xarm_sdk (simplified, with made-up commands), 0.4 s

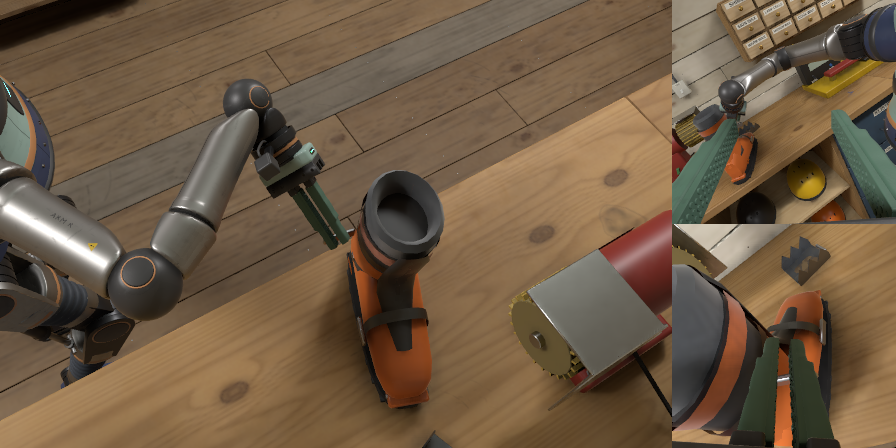R 455 -511 227, 18 -80 -57, -77 25 -59, 8. L 389 81 391, -35 -93 -7, -87 35 -35, 80. Camera 140 -890 1130, 31 38 -87, 85 -53 7
right.set_servo_cartesian([454.9, -511.1, 227.1, -134.1, -34.6, -138.4])
right.set_gripper_position(90)
left.set_servo_cartesian([388.9, 81.1, 390.8, -101.2, -68.9, 170.0])
left.set_gripper_position(850)

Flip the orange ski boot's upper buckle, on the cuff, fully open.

right.set_servo_cartesian([437.7, -481.8, 262.1, -134.4, -34.4, -138.5])
right.set_gripper_position(658)
left.set_servo_cartesian([388.6, 81.1, 390.9, -101.2, -68.9, 170.0])
